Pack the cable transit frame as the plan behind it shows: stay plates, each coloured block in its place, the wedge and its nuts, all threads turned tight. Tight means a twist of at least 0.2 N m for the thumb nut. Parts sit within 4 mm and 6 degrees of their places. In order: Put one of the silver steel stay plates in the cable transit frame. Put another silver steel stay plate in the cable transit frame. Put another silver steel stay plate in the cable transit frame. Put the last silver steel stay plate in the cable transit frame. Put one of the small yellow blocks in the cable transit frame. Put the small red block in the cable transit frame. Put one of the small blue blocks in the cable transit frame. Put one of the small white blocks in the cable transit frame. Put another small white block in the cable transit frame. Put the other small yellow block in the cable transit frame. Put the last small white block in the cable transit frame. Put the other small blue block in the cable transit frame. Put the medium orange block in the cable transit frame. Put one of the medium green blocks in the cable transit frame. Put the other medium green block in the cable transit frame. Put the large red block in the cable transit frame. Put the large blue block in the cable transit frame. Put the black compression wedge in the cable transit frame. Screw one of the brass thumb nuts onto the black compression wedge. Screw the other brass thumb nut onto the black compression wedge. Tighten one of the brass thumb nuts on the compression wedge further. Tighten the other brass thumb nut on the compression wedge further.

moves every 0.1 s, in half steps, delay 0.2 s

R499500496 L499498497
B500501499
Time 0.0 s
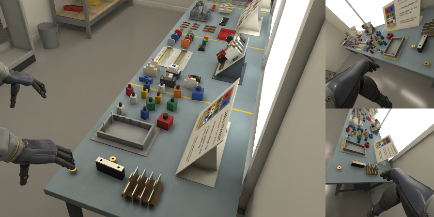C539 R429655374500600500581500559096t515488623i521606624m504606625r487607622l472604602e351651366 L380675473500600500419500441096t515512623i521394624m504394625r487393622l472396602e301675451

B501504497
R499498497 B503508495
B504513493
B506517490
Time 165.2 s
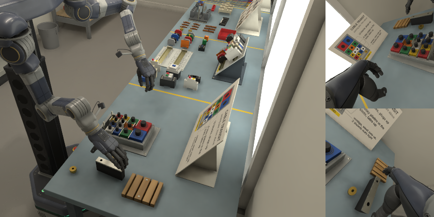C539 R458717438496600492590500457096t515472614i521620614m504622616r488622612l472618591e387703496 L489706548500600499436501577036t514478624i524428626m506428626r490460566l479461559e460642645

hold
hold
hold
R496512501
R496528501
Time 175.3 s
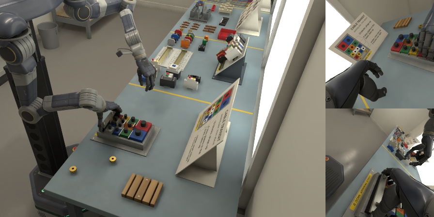C539 R448725503509600498535499594096t514479618i521616618m504614621r488612619l472605602e370705494 L489707548499600499436500577036t514478624i524428626m506428626r490460566l479461559e460642645

R496482499t501495496i500504497r500510493l500510492
R496466499i500501499r500507495l500509493
R498456499m500501499
R498450499
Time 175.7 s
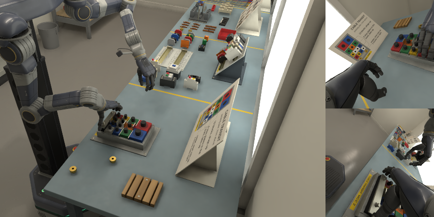C539 R447721503509600497535500594096t514473614i521621614m504622616r487622612l472616593e372705494 L489706548499600499436500577036t514478624i524428626m506428626r490460566l479461559e460641645

R498454499
R498464499
R498480499
hold
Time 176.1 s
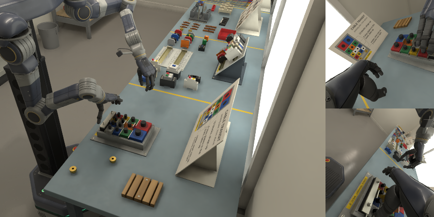C539 R448711503509600497535500594096t514474614i521621615m504622616r487622612l472618591e378705493 L489706548499600499436500577036t514478624i524428626m506428626r490460566l479461559e460641645

hold
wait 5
Rt501499500
Rt501502503i501496504m500497502r500491503l500499501
Rt503507505i502490507m501493505r500459505l501478513
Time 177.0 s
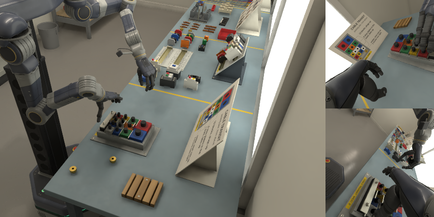C539 R448711503508600497535500594096t515473614i521621615m504622616r487622612l472618591e379705492 L489706548499600499436500577036t514478624i524428626m506428626r490460566l479461559e460641645

Rt502512507i503491507m502488508r501426480l505442510
Rt502512506i502489506m502488507r502433456l507426482
Rm501491505r501464455l505447457
Rt499504502r501491475l502480460
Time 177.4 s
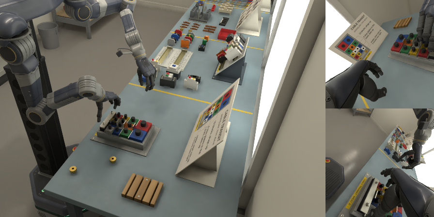C539 R448711503508600497535500594096t517484621i524611622m506611623r489549595l476560601e379705492 L489706548499600499436500577036t514478624i524428626m506428626r490460566l479461559e460641645

Rt498502501r501499490
Rl500500495
R500500487500498500500t499512501i500492501m500492500r500500497l501500498
R505500470500496500500t499512501i500488501m500488500
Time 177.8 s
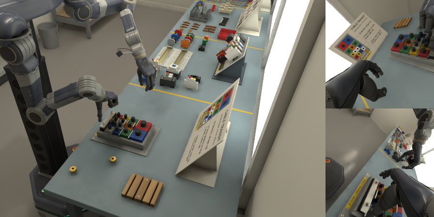C539 R448711503508600497535500594096t516488623i524606624m506606625r490541568l478539561e379705492 L489706548499600499436500577036t514478624i524428626m506428626r490460566l479461559e460641645

R508498456501494503500t500513501i500486501m500489500
R509498452501492503500i500488500m500488500
R509498452501492503500i500488500m500488500e526494469
R510498448499492502500i500489500m500488500e517490442
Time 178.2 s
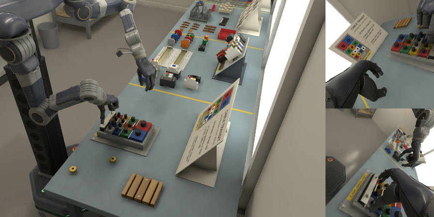C539 R449711495507600498530500595074t516502626i524590626m506593625r490540566l479539560e384704490 L489706548499600499436500577036t514478624i524428626m506428626r490460566l479461559e460641645

R511500440499492502500t499502498i500489500m500488500e514486426
R511500434501492504500t499508499i500495500m500489500e513482424
R512500432501492504500t500510500i500495500m500495500e514478426
R511500434501492503500t500511500i500496500m500496500e514476433
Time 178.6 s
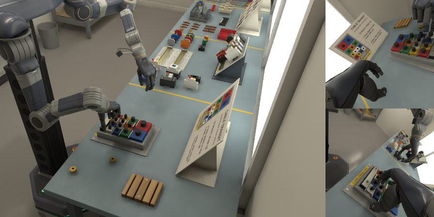C539 R452711482505600498524501597055t515507624i524577626m506577626r490540566l479539560e387701476 L489706548499600499436500577036t514478624i524428626m506428626r490460566l479461559e460641645

R513500436501490503500t500501500i500498500e514474437
R513498436501490503500t500506499i500495499m500495499r500500498l500500499e518470440
R513500436499490502500t500504500i500499500m501500500r500500499e516468444
R512508438499490502500t500505500m500501500e511468447
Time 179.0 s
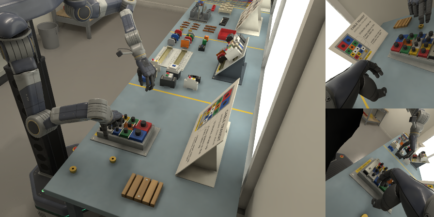C539 R455711468502600499517500599043t515515624i524573625m506573625r490540566l479539560e390695462 L489706548499600499436500577036t514478624i524428626m506428626r490460566l479461559e460641645

R511518440501492503500t500504500i500499500m500499500e505466446
R509534452501494503500t500502500i500501500m500501500r500500501l500500501e498470452
R506548466500496500500e492476465
R502552482e492488482
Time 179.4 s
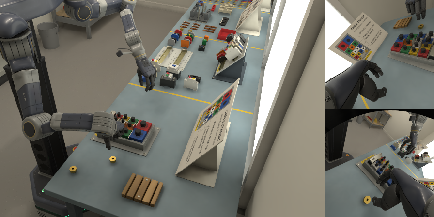C539 R458716455500600500511500599037t515520624i524572625m506572625r490540566l478539559e391689451 L489706548499600499436500577036t514478624i524428626m506428626r490460566l479461559e460642645

R501550492500498500500
R498534499
hold
hold
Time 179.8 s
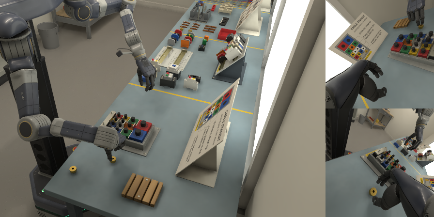C539 R459726452500600500509500600038t515520624i524573625m506574625r490540566l478539560e390687449 L489706548499600499436500577036t514478624i524428626m506428626r490460566l479461559e460641645

R497498501
hold
hold
R499498502
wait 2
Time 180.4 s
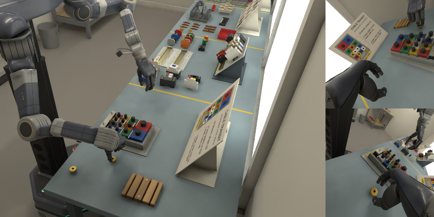C539 R459726453500600500509500600038t515520624i524573625m506574625r490540566l478539560e390688449 L489706548499600499436500577036t514478624i524428626m506428626r490460566l479461559e460641645

R497516501t500501500i500498500m500498500
R497534501t500505500i500495500m500495500
R497536501i500495500m500495500
R497528501t500504500i500495500m500495500
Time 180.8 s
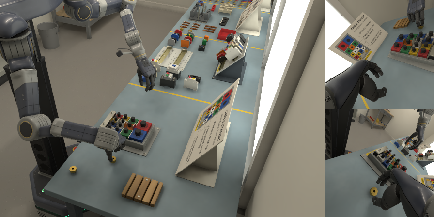C539 R459729453500600500509500600037t515521624i524572625m506573625r490540566l478539560e390688450 L489706548499600499436500577036t514478624i524428626m506428626r490460566l479461559e460641645

R499514502t500504500i500495500m500495500
Rt500504500i500495500m500495500
Rt500504500i500495500m500495500
Rt500499500i500494500m500495500
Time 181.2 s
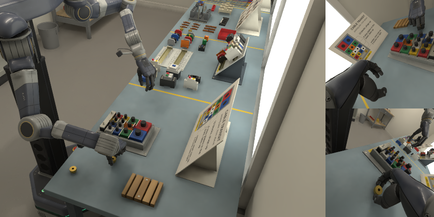C539 R459734453500600500509500600024t515526624i524566625m506566625r490540566l478539560e390689451 L489706548499600499436500577036t514478624i524428626m506428626r490460566l479461559e460641645

Rt500503499i500498499m500499499l501500499
Rt500509498i499498499m500498499r500500498l501500498
R498496499t501513497i499498499m500498498r500500497l501500497
R497478501i499496499r500500497
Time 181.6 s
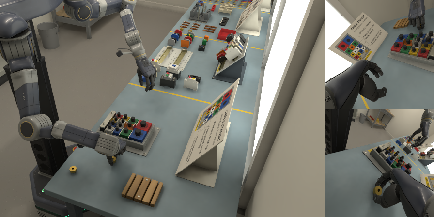C539 R459734453500600500509500600022t515526624i524563625m506563625r490540566l479539560e390689451 L489706548499600499436500577036t514478624i524428626m506428626r490460566l479461559e460641645

R497456501i499494499m500494498r500500497l501500497
R497432501i499494498r500500497
R495416507r500500497l500500498e501480473
R490418528498496499500r500500497l500500498e492474463
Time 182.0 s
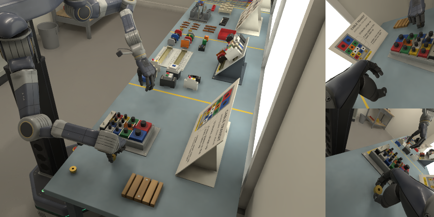C539 R459727453500600500509500600020t515529624i524564626m507564625r490540562l479539556e390688450 L489706548499600499436500577036t514478624i524428626m506428626r490460566l479461559e460641645

R481432553500490500500e485472465
R473458573502486501500m499495498r500501497l500501498e481478472
R469482585500484500500e479482477
R467496590500484500500e485494488
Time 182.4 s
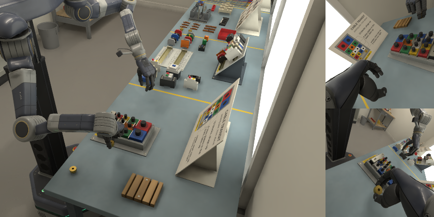C539 R456711461500600499504501600020t516528624i523563625m507563625r490540559l479540554e387683443 L489706548499600499436500577036t514478624i524428626m506428626r490460566l479461559e460641645

R467500590502484501500r500501499l500501498e495504502
R467500590502484501500e500500500
R470500587502484501500e506498500
R476506566502488501500t500510498r500501499
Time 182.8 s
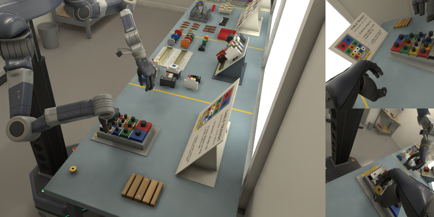C539 R449710480500600499492501600020t516528624i523563625m506563625r490541557l478541552e384682441 L489706548499600499436500577036t514478624i524428626m506428626r490460566l479461559e460641645

R484510543502492501500
R492508521
hold
hold
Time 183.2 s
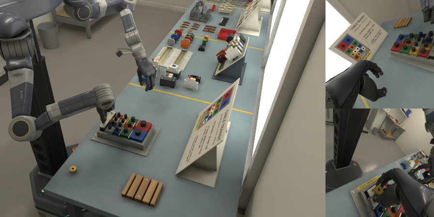C539 R445712493499600500484500599020t515528624i523563625m506563625r490542556l478541551e385683443 L489706548499600499436500577036t514478624i524428626m506428626r490460566l479461559e460641645

hold
hold
R497504501
R497508501501500498500
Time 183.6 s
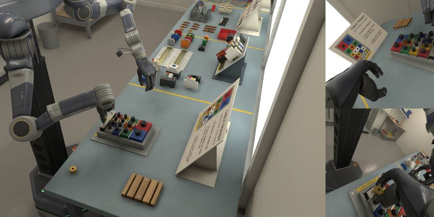C539 R445712493499600500484500599020t515528624i523563625m506563625r490542556l478541551e385683443 L489706548499600499436500577036t514478624i524428626m506428626r490460566l479461559e460641645

R496512501
R496512501
R498512499
R500512500
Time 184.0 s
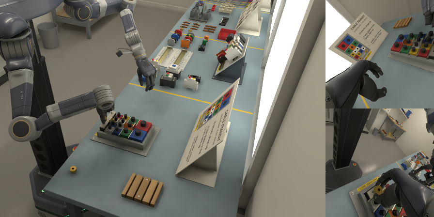C539 R445714494500600500484500599020t515528624i523563625m506563625r490542556l478541551e384685444 L489706548499600499436500577036t514478624i524428626m506428626r490460566l479461559e460641645

R497508501
R497502501
hold
hold
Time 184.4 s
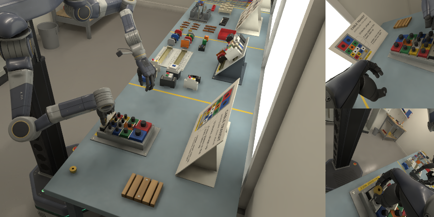C539 R445716493500600500484500599020t515528624i523563625m506563625r490542556l478541551e383685445 L489706548499600499436500577036t514478624i524428626m506428626r490460566l479461559e460641645

Rt500505499i500498500m500498500
R497500501500502500500t499500500i500499500m500499500
Rt500498500i500501500m500502500
Rt500497500i500503500m500503500
R499500504t500497500i500505500m500504500
R497500508500498500500t500493500i500508500m500508500r500499502l500499501
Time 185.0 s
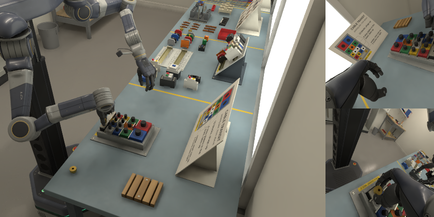C539 R445716494500600500485500599023t515526625i523564625m506564625r490542556l478541551e383685445 L489706548499600499436500577036t514478624i524428626m506428626r490460566l479461559e460641645

R497498509t500486500i500515500m500516500r500497503l501498505
R496498511t500482499i500518500m500519500r500499506
R496498511t500487500r500499504
R496500511t500494500r500499503l500500502
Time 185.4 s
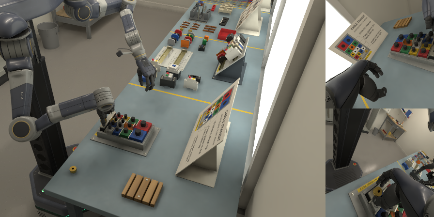C539 R445716496500600500484500599053t515512625i524580626m506580626r490540560l479539555e384686445 L489706548499600499436500577036t514478624i524428626m506428626r490460566l479461559e460641645

R496500511r500500502l500500502
R495498513i500501500r500500502
R495498513r500500502l500500502
R496498511r500500502
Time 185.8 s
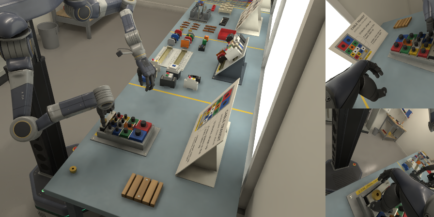C539 R444716498500600500484500599065t515506625i524586625m506587625r490540563l479539557e384686446 L489706548499600499436500577036t514478624i524428626m506428626r490460566l479461559e460641645

R497498508t500501500l500500502
Rt500503500
Rt500504500r500501501
Rt500505500
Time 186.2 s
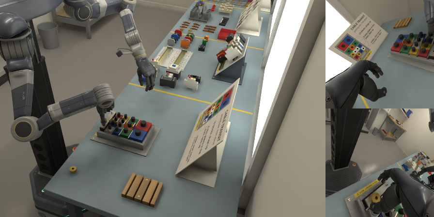C539 R444716499500600500484500599068t515503624i524587625m506587625r490540565l478539559e385687446 L489706548499600499436500577036t514478624i524428626m506428626r490460566l479461559e460641645

R497500503498500499500t501506500
R486500510t501507500
R475498516
R475498523t501509500
R481498529t501512500e499502504
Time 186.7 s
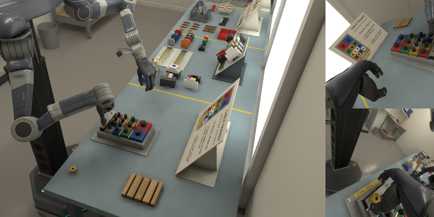C539 R442716500500600499484501599071t514501624i524587625m506587625r491541566l478539560e383687447 L489706547499600499436500577036t514478624i524428626m506428626r490460566l479461559e460641645

R495498532t498513500
R511500529t496512500
R523502519500498500500t495506500
R528500506t497500500
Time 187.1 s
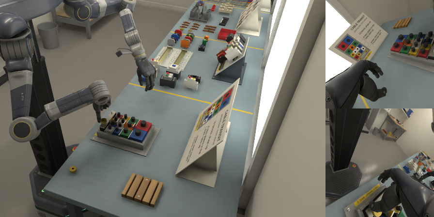C539 R440716507500600500484500599059t517513624i524587625m506587625r491541566l478539560e384688448 L489706548500600499436500577036t514478624i524428626m506428626r490460566l479461559e460641645

R524498494t500494500
R517498483t501493500
R507500475t501493500
R498500470t501491500
